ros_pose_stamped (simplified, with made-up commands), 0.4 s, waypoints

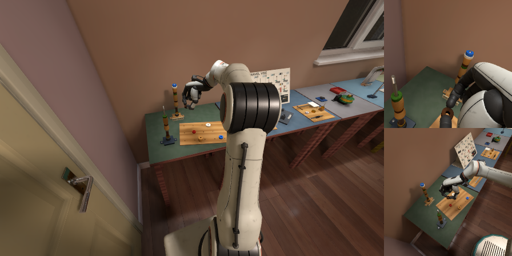R 712 -84 248, -4 37 -93, 100 10 0, 8, tips 25 45 155, 25 85 157, 9 64 89, -14 61 80, -31 59 73. Camera 20 128 738, 70 -25 -67, -34 -94 0
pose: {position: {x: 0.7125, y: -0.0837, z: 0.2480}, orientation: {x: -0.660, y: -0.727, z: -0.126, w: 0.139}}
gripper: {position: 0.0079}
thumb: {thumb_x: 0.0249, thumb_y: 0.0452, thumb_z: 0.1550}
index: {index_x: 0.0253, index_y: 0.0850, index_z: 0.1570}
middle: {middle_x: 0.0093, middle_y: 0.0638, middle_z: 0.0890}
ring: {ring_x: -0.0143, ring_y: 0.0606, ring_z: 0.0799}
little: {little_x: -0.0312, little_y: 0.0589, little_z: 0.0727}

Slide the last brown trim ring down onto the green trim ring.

pose: {position: {x: 0.7121, y: 0.0188, z: 0.3011}, orientation: {x: -0.618, y: -0.762, z: -0.119, w: 0.149}}
gripper: {position: 0.0000}
thumb: {thumb_x: 0.0248, thumb_y: 0.0521, thumb_z: 0.1520}
index: {index_x: 0.0263, index_y: 0.0790, index_z: 0.1540}
middle: {middle_x: 0.0093, middle_y: 0.0638, middle_z: 0.0889}
ring: {ring_x: -0.0149, ring_y: 0.0612, ring_z: 0.0799}
little: {little_x: -0.0306, little_y: 0.0586, little_z: 0.0736}
